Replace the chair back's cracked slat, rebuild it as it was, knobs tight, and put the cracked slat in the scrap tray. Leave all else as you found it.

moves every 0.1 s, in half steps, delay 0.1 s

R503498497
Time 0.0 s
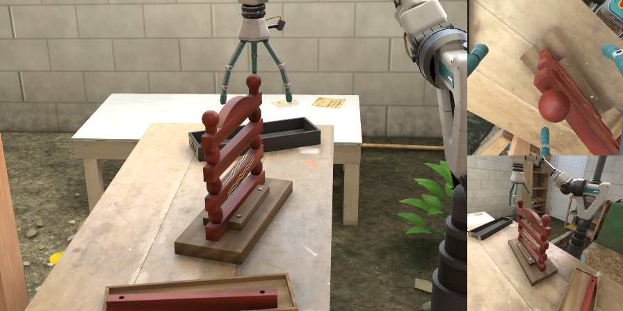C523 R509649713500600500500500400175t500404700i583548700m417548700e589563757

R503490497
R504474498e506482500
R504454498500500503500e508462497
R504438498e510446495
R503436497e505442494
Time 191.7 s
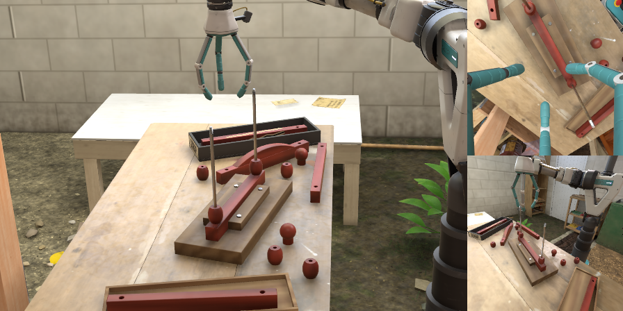C523 R489637679500600500515500401070t500459700i536520700m464520700e555584740

hold
hold
R503498500
hold
hold
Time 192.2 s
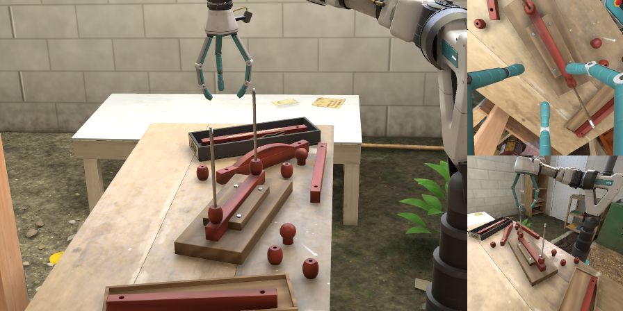C523 R489637679500600499515499401070t500459700i536520700m464520700e555584740

R501498498
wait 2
R495498454502502501500
R487496407
R481496371500502500500
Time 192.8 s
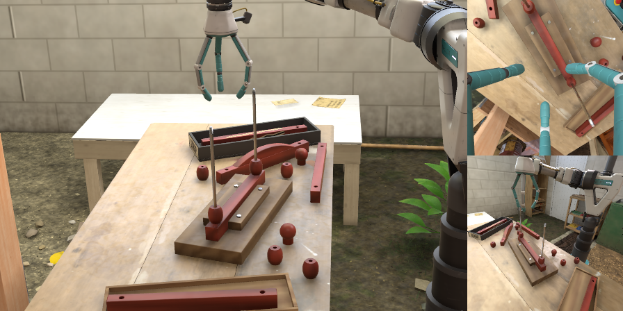C523 R489637678500600499515500401070t500459700i536520700m464520700e555584739

R478498363500504500500e429484420
R481498365500504500500
R481496368500504500500
R481498368500504500500
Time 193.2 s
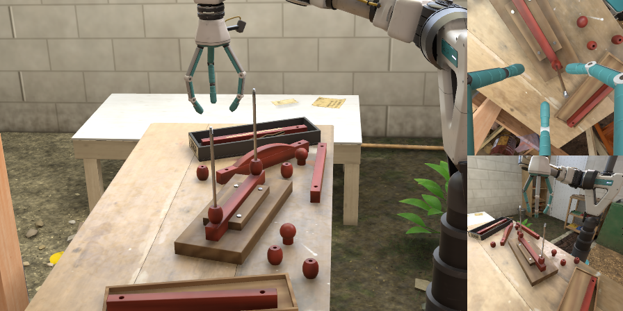C523 R485637652500600500513500401070t500459700i536520700m464520700e542581725

R478498368e444490402
R480500367499504502500e449488399
R481506371499504502500
R484536386499504502500
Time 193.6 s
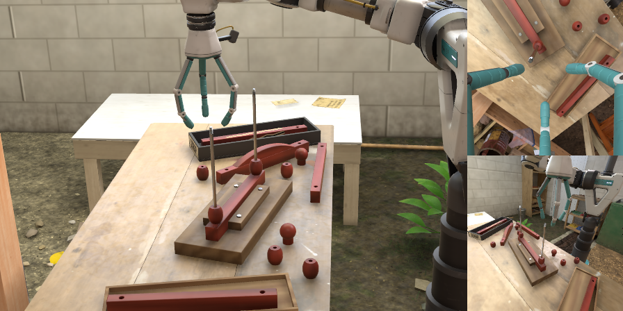C523 R481637629500600500510500401070t500459700i536520700m464520700e531579707

R487568405499504502500
R489594420
R489604427499504502500e476552445
R488604424e478550439
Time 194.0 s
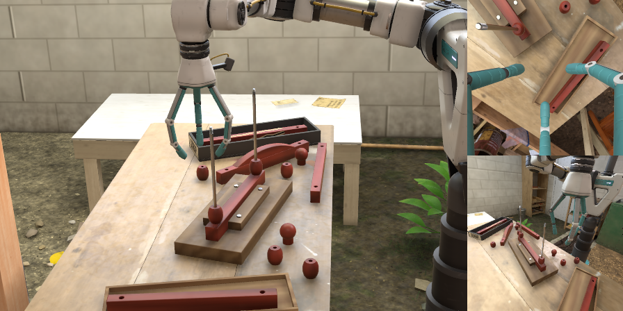C523 R478649612500600500508500400070t500459700i536520700m464520700e524583692

R488602419500504500500
R489600414499504502500
R489600414
R489598414500504503500
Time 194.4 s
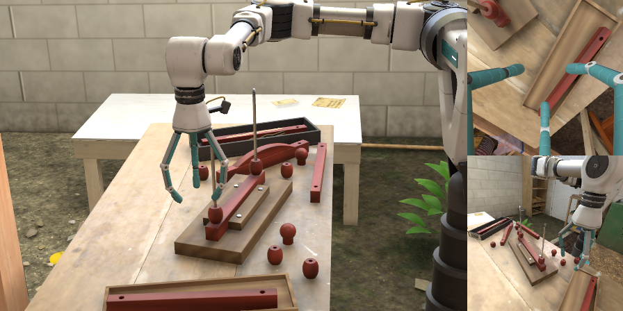C523 R475668598501600500506500400070t500459700i536520700m464520700e521592680

R489598414
R487598413499504502500e500554405
R488598416499504502500
R490592426
